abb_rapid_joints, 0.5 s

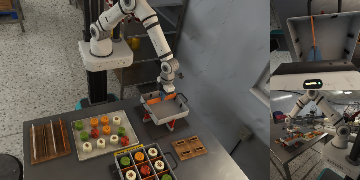R joints -23 40 95 0 45 -71, 589 219 128, 0 0 -100, 100 7 0, 3. Torso joints 539. Base. Camera 1299 -291 933, -67 32 -67, 36 93 8
MoveAbsJ [-22.5,40.3,95.3,-0.2,44.5,-71.2], vmax, fine, tool0;
g_MoveTo 2.6;
Set_torso [538.8];
Set_base [0.0,0.0,0.0];

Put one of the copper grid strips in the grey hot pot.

MoveAbsJ [-22.5,42.3,95.5,-0.2,42.4,-71.2], vmax, fine, tool0;
g_MoveTo 0.0;
Set_base [0.1,0.0,0.0];
